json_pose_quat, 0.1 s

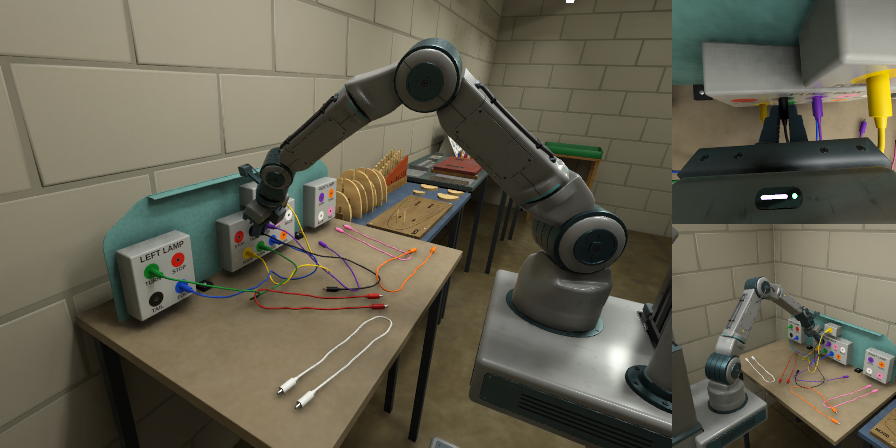R 734 49 123, 48 -25 -84, -6 -97 25, 11. Base. Camera 173 723 492, 42 -83 -37, -88 -46 4
{"arm": {"position": [0.734, 0.049, 0.123], "rotation": [0.129, 0.959, 0.004, 0.251], "gripper": 0.011}, "base": [0.000, 0.000, 0.000]}

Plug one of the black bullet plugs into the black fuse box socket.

{"arm": {"position": [0.732, 0.049, 0.123], "rotation": [0.129, 0.960, 0.004, 0.250], "gripper": 0.000}}
